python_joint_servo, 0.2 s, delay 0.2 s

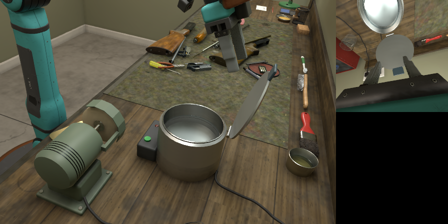R joints 9 -5 82 2 76 -4, 673 -88 311, 46 -4 -89, 8 100 0, 60. Camera 711 -627 540, -25 77 -58, 93 36 9
arm.servo_j([0.156, -0.091, 1.425, 0.038, 1.326, -0.073])
arm.gripper.move(0.060)

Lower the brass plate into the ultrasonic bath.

arm.servo_j([0.121, -0.221, 1.602, -0.128, 1.309, 0.302])
